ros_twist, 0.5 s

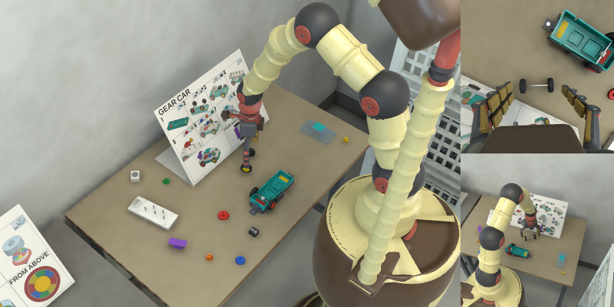R 554 -57 63, -1 1 -100, -50 87 1, 110. Base. Camera -193 903 1446, 43 -50 -75, -76 -64 -1

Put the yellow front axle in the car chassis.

twist: {linear: {x: 0.001, y: -0.002, z: -0.002}, angular: {x: 0.01, y: 0.01, z: -0.01}}
gripper: {position: 0.110}
cmd_vel: {linear: {x: 0.000, y: 0.000}, angular: {z: 0.000}}
